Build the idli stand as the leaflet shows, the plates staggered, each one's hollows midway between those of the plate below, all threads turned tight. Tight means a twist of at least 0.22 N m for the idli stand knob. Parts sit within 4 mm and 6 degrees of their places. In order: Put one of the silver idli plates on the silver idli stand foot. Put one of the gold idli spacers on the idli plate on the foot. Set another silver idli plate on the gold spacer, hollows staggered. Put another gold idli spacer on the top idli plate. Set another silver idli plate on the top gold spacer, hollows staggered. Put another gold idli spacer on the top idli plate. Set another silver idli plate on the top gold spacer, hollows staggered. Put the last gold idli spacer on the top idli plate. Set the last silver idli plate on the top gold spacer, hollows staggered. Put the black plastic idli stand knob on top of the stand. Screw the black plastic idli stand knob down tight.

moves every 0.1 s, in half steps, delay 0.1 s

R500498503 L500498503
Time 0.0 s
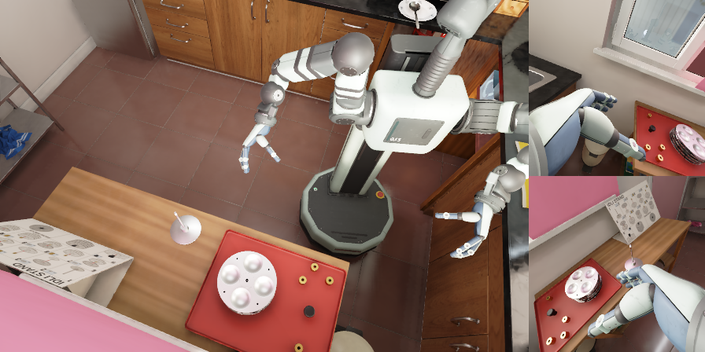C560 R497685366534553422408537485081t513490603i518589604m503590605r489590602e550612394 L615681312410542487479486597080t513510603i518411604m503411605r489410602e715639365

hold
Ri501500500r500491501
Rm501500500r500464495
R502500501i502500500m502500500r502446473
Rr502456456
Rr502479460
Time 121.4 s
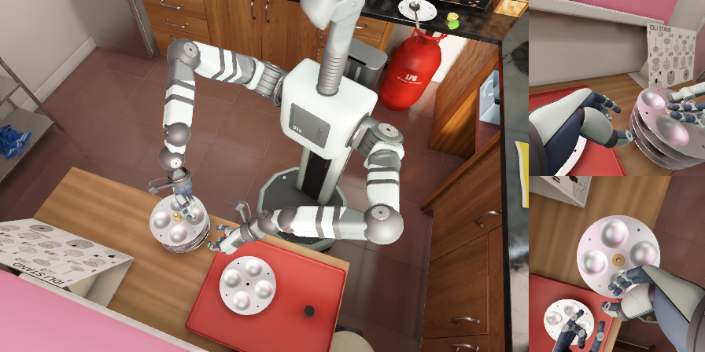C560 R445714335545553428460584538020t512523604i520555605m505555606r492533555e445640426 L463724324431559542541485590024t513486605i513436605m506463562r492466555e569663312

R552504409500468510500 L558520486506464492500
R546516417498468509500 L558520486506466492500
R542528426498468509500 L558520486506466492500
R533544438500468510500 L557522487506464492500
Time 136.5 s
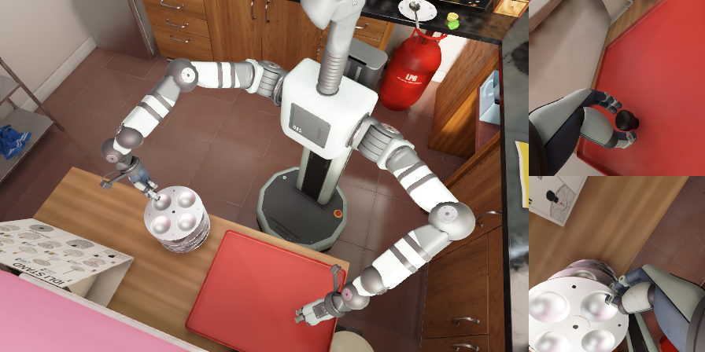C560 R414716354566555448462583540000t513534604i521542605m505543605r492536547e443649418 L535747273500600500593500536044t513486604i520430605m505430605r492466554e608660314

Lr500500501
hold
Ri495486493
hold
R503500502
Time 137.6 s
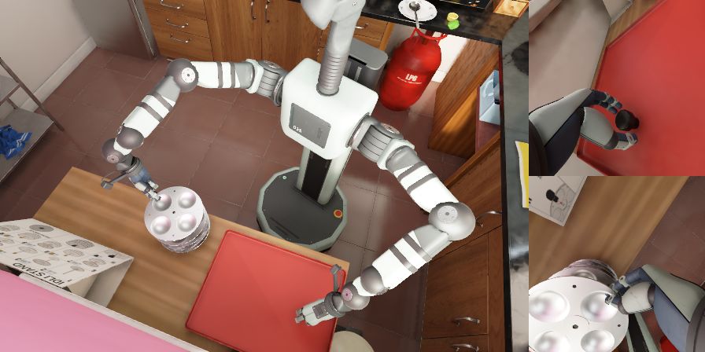C560 R414716353566555449462583540000t513534604i520542605m505543605r492536547e443649417 L535747273500600500593500536045t513489605i520432606m505432605r492466555e608660314

R502506501500498500500 Lt500496500i500505500m500505500
R500508503 Lt500496500i500506500m500505500
R502508504 Lt500496500m500505500
R502508504 Lt500496500i500506500m500505500
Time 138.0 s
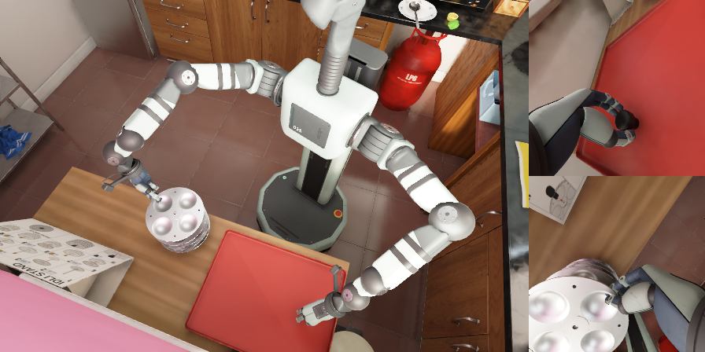C560 R414718353567555450462583540000t512534604i520542605m505543605r492536547e443650417 L535747273500600500593500537035t513485605i520437606m505437605r492466555e608660314

R500508503 Lt500496500i500506500m500505500
Lt500499500i500501500m500505500
R502500501 Lt500501500m500506500
Lt500496499i499504499m500501499
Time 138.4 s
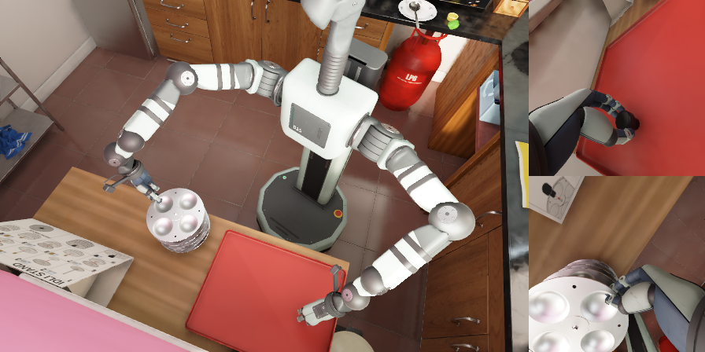C560 R414719353567555450462583540000t512534604i520542605m505543605r492536547e442651417 L535747273500600500593500537028t513483605i520441606m505443606r492466555e608660314

Lt500490498i499507498m500503498r500500499
Lt500489498m500502498r500500497
Lt501489498m500504499
Lt502488498
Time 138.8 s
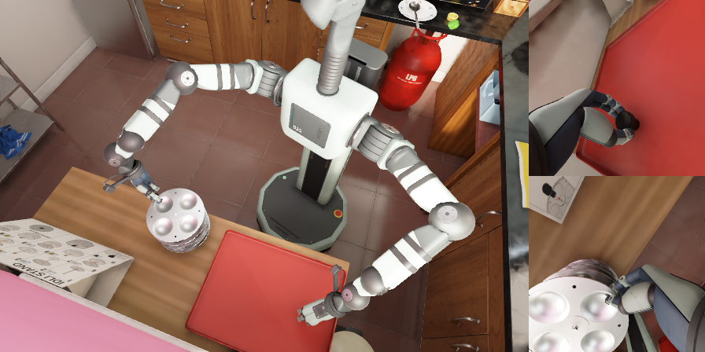C560 R414719353567555450462583540000t512534604i520542605m505543605r492536547e442651417 L535747273500600500593500536026t512482604i520443605m505444605r492466554e608660314

Lr500500498
L502498501i499506499r500500498
Lt501489498r500500498
hold
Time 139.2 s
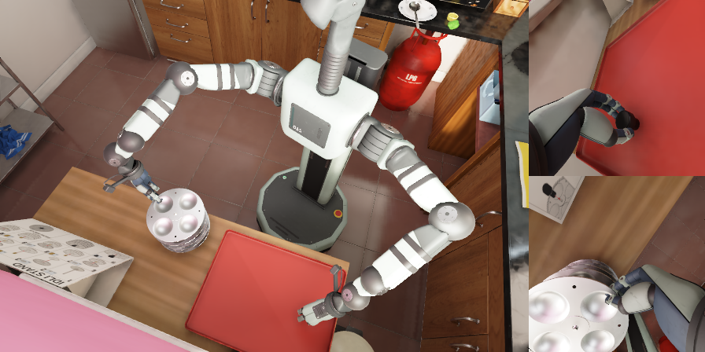C560 R414719353567555450462583540000t512534604i520542605m505543605r492536547e442651417 L535747273500600500593500536026t513482605i520442605m505443605r492466551e608660314

L503498502m500504498r500500498
hold
L502498501
R503502502 L502486501r500499498
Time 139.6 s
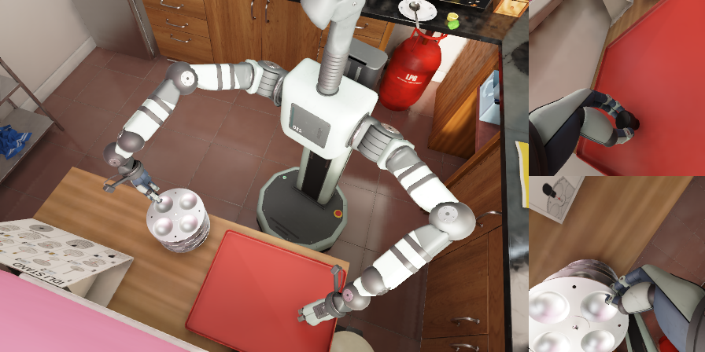C560 R414719353567555450462583540000t512534604i520542605m505543605r492536547e442651417 L535747273500600500593500536026t513482605i520442605m505444605r492466549e608660314

R502508504500502500500 L502464501
R502512504t502516494i498493497m500492496 L506440505
R502512504t501500500i500499500m500499500 L513418509
R503508502t500499500i500501500m500501500 L521402513r500499499e533468527
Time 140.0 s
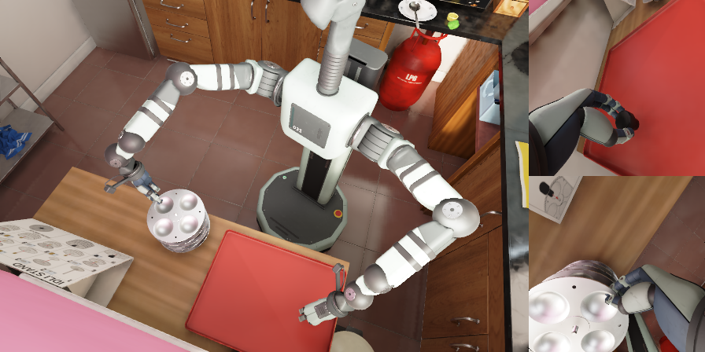C560 R414722353566555449462583540000t512533604i520542605m506543605r492536547e442652417 L536738273500600500593500536026t513482605i520442606m505444605r492465547e612655317

R503502502 L525396513e533470529
Rt500500499i500502500m500501499 L527398515t501487497i500508498m500505498e530470530
Ri500501500m500501500 L525406513t501486497i499509498
Rt500496500i500505500m500506500 L520422510t501485496m500506498
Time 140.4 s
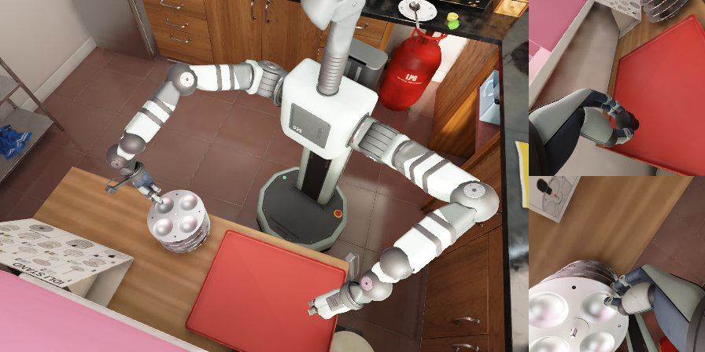C560 R414722353567555449462583540000t512531604i520544606m505544606r492536547e442652417 L540719275499600500593501537026t513482604i520442605m505444605r492464547e619651323

Rt500493500i500508499m499509499r500499504 L514444508
R495496506i500507500m500507500r500497505 L508466506
R485492514t500497500r500498506 Lt501488497i499508498m500505498
R479486519t500500501r500499505 Lt501490498i499507498m500504499
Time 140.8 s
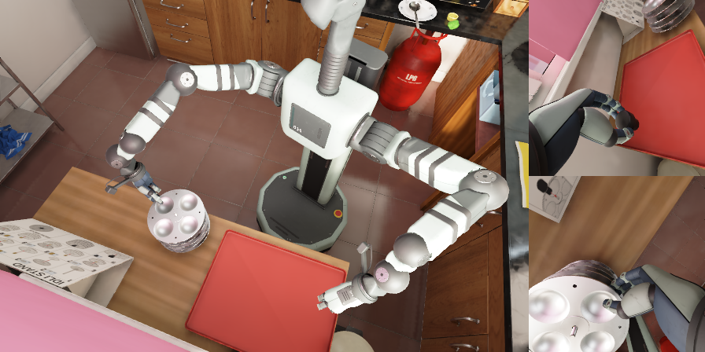C560 R414722354566555449462583540014t512525604i520551605m505552605r492534551e441652417 L544706277500600500593500537025t512481604i520442606m505444605r492464547e622646327

R475484521 L500498503
R472478524t500498500i500504500m500503500r500500502
R470470527502500501500r500500501
R471466526r500500501
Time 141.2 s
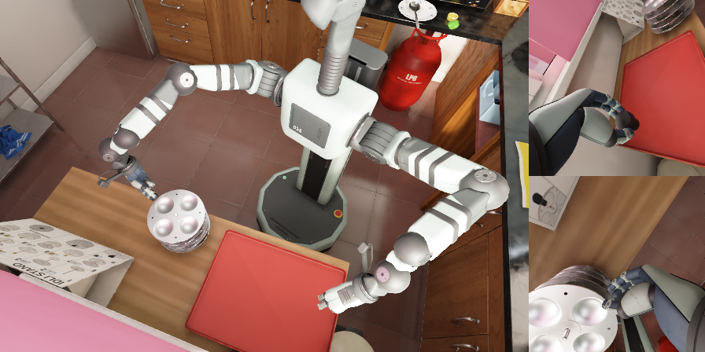C560 R408718359566555449462583540016t512525605i520554606m505554605r492534555e442652418 L544706277500600500593500537026t512482604i520442605m505444605r492464547e622646327

R479472519
R488482513
hold
hold
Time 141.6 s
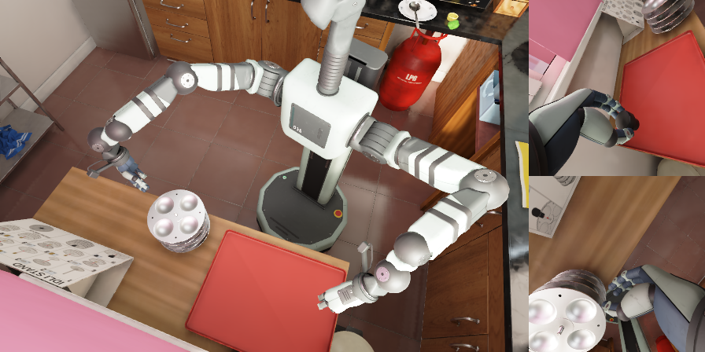C560 R403713362566555449462583541020t512524604i520556606m505556605r492534555e442651417 L544706277500600500593500537026t512482604i520442605m505444605r492464547e622646327

R500500503
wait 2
B500500498
B500500491
B500500480
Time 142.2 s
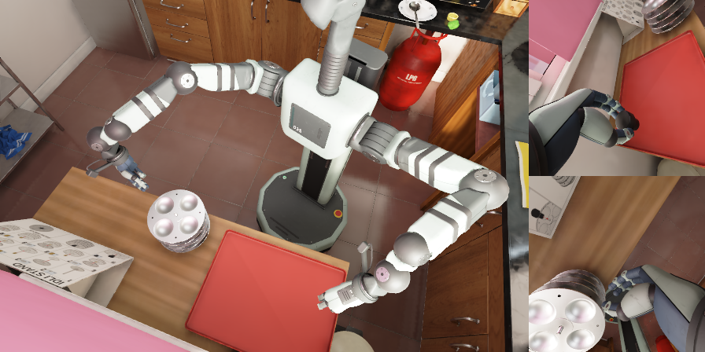C560 R403713362566555449462583541020t512524604i520556606m505556605r492534555e442651418 L543706277500600500593500536026t512482604i520442605m505444605r492464547e621646327

B500500469
B500500460
B500500451
B500500443
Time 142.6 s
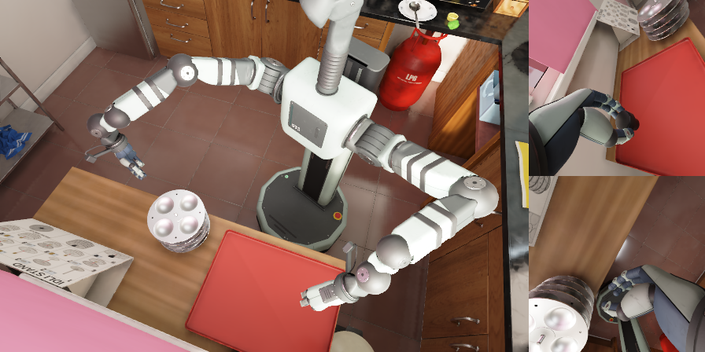C560 R397713378560555443466583545020t512524604i520556606m505556605r492534555e441651432 L528706279500600500596500527026t512482604i520442605m505444605r492464547e608646319

B500500436
B500500430
B500500426
B500500423
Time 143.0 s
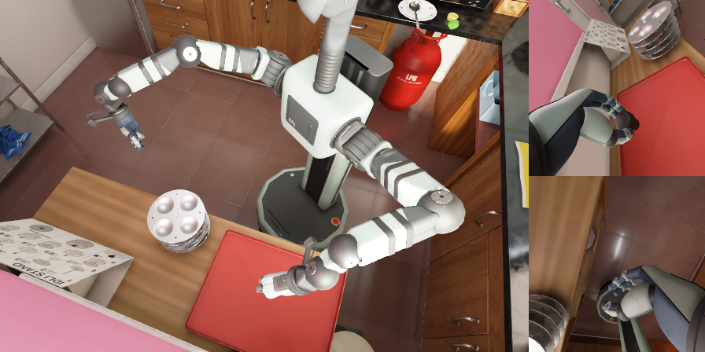C560 R391713406550555433475583550020t512524604i520556606m505556605r492534555e443651449 L502706286500600500600500510026t512482604i520442605m505444605r492464547e591646312

B500500421
B500500420
B500500421
B500500425
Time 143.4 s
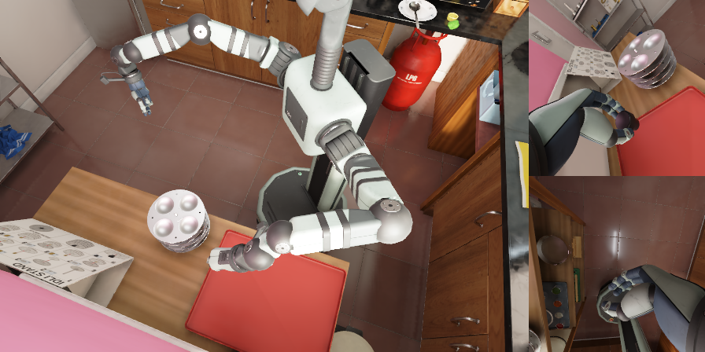C560 R391713451530555422489583555020t512524604i520556606m505556605r492534555e454651481 L466706305500600500599500483026t512482604i520442605m505444605r492464547e555646307

B500500429
B500500433
B500500439
B500500448
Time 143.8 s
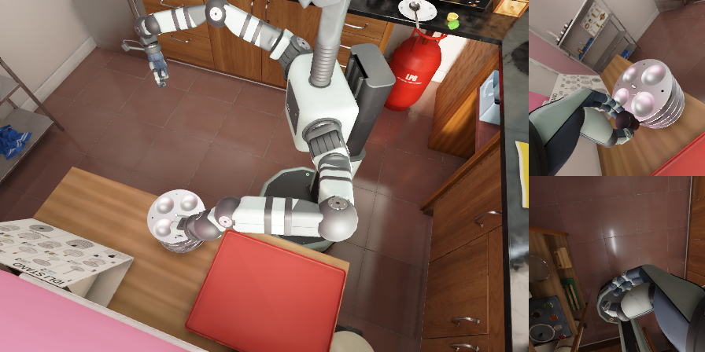C560 R399713485513555418501583556020t512524604i520556606m505556605r492534555e467651501 L442706327500600500593500462026t512482604i520442605m505444605r492464547e530646310

Lt502489498 B500500457
B500500466
B500500475
B500500486
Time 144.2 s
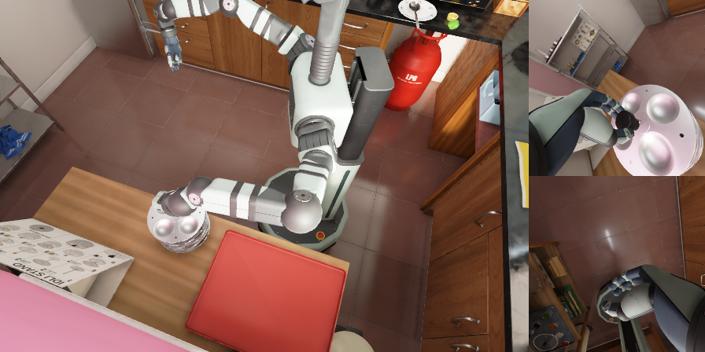C560 R407713504503555417507583555020t512524604i520556606m505556605r492534555e475651510 L430706342500600500587500451026t513482604i520442605m505444605r492464547e517646313

hold
hold
L507506490503500502500 B500500500
L510510483505500504500
